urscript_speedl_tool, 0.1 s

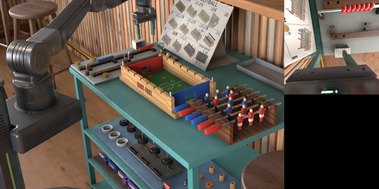R -37 823 2228, 0 100 0, -85 0 -52, 72. Base. Camera 897, -3 46 89, 100 7 0

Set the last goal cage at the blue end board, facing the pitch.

speedl(in_tool([-0.003, 0.022, -0.019, 0.00, 0.00, 0.00]), a=5)
rq_move(87)
set_base([0.000, 0.000, 0.00])
